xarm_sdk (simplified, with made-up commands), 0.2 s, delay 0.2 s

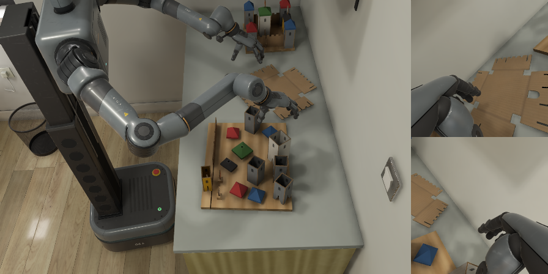R 674 -285 223, 1 1 -100, 98 20 2, 96, tips 17 -13 122, 29 106 123, 6 107 125, -18 107 121. L 669 135 139, 1 0 -100, -95 32 -1, 96, tips 17 13 122, 29 -106 123, 6 -107 125, -18 -107 121. Base. Camera 374 -1164 1232, 4 64 -77, 98 -15 -8
right.set_servo_cartesian([674.2, -285.3, 222.8, 179.1, -0.5, 101.5])
right.set_gripper_position(850)
right.move_thumb(16.8, -12.7, 121.9)
right.move_index(29.1, 106.0, 123.5)
right.move_middle(5.6, 107.0, 124.6)
right.move_ring(-18.0, 106.8, 121.1)
left.set_servo_cartesian([669.0, 134.8, 139.2, -179.6, 0.3, -108.5])
left.set_gripper_position(850)
left.move_thumb(16.9, 12.7, 122.0)
left.move_index(29.1, -106.0, 123.5)
left.move_middle(5.6, -106.9, 124.6)
left.move_ring(-18.0, -107.0, 121.0)
base.move(0.0, 0.0, 0.0)

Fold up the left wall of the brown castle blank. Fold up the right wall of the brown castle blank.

right.set_servo_cartesian([675.7, -283.1, 222.2, 179.6, -0.3, 101.8])
left.set_servo_cartesian([669.9, 137.1, 137.5, -179.7, 0.1, -108.5])
left.move_thumb(16.8, 12.6, 122.0)
base.move(47.5, 3.3, 8.3)
